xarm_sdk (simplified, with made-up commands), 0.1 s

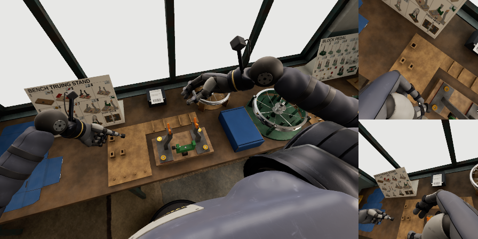R 397 -209 468, 0 87 -49, 92 -20 -35, 32, tips 15 24 124, 24 70 125, 6 71 125, -10 40 66, -22 39 60. L 491 62 292, -25 -77 -58, -47 -43 77, 0, tips 15 -38 124, 17 -53 126, 6 -45 63, -10 -42 56, -22 -42 50. Base. Head -27 57. Camera 113 -32 852, 49 -25 -84, -45 -89 0
right.set_servo_cartesian([397.4, -208.9, 468.4, -144.4, -53.2, 47.9])
right.set_gripper_position(281)
right.move_thumb(15.1, 23.9, 124.3)
right.move_index(23.6, 70.4, 124.8)
right.move_middle(6.4, 71.0, 125.2)
right.move_ring(-9.5, 40.1, 65.9)
right.move_little(-21.5, 38.9, 59.6)
left.set_servo_cartesian([491.0, 62.2, 292.5, 127.0, -14.7, -28.7])
left.set_gripper_position(0)
left.move_thumb(15.1, -37.8, 124.2)
left.move_index(16.5, -53.3, 125.8)
left.move_middle(6.4, -45.4, 62.5)
left.move_ring(-10.0, -42.3, 56.0)
left.move_little(-22.0, -42.0, 50.5)
base.move(0.0, 0.0, 0.0)
head.move(-26.9, 56.8)

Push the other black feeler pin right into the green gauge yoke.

right.set_servo_cartesian([397.7, -162.9, 467.5, -123.6, -58.4, 29.6])
right.set_gripper_position(299)
right.move_thumb(15.2, 22.6, 124.5)
right.move_index(23.6, 71.2, 124.6)
right.move_middle(5.9, 71.7, 125.0)
right.move_ring(-9.6, 40.1, 66.5)
right.move_little(-21.4, 38.9, 60.3)
left.set_servo_cartesian([467.8, 51.0, 334.2, 114.8, -12.1, -19.4])
left.set_gripper_position(1)
left.move_thumb(15.9, -47.8, 121.3)
left.move_index(17.5, -43.1, 122.2)
left.move_middle(6.4, -44.6, 63.3)
left.move_ring(-10.5, -41.8, 56.7)
left.move_little(-21.6, -42.0, 50.4)
head.move(-26.8, 56.8)
